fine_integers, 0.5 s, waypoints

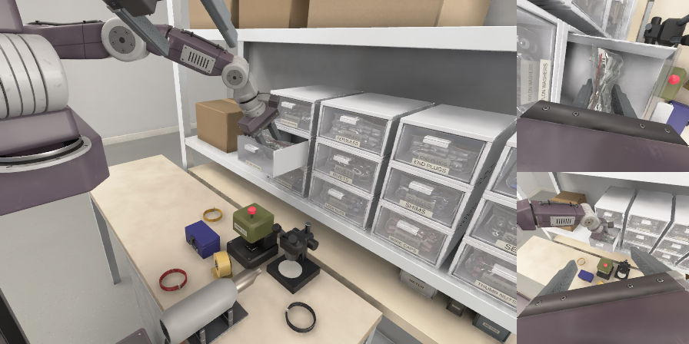R 290 -285 625, 73 34 -60, 51 -85 14, 110. L 615 -152 328, 48 -11 -87, -88 0 -48, 38. Camera 57 -697 628, 60 67 -44, 75 -66 3
29014,-28456,62488,-25815,-8075,-13509,11000,61502,-15229,32791,-19524,19996,-6156,3814

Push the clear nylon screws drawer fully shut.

34736,-29717,61235,-25055,-6856,-13660,7000,59916,-14901,37094,-19599,20133,-6409,3814
